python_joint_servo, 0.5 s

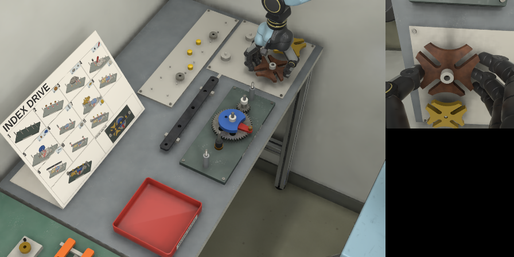R joints 56 41 33 103 -31 46 -8, 621 -353 35, -2 0 -100, 100 2 -2, 78, tips 0 -55 176, 30 56 178, 0 46 178, -30 56 178. Torso joints 495. Base. Camera 154 940 1371, 32 -54 -78, -86 -51 0
arm.servo_j([0.978, 0.722, 0.574, 1.792, -0.538, 0.802, -0.145])
arm.gripper.move(0.078)
arm.move_thumb(0.000, -0.055, 0.176)
arm.move_index(0.030, 0.056, 0.178)
arm.move_middle(0.000, 0.046, 0.178)
arm.move_ring(-0.030, 0.056, 0.178)
torso.move(0.495)
base.move(0.000, 0.000, 0.000)

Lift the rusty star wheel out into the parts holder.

arm.servo_j([0.968, 0.735, 0.562, 1.788, -0.547, 0.795, -0.140])
arm.gripper.move(0.063)
arm.move_thumb(0.000, -0.031, 0.172)
arm.move_index(0.030, 0.042, 0.177)
arm.move_middle(0.000, 0.031, 0.175)
arm.move_ring(-0.030, 0.042, 0.177)
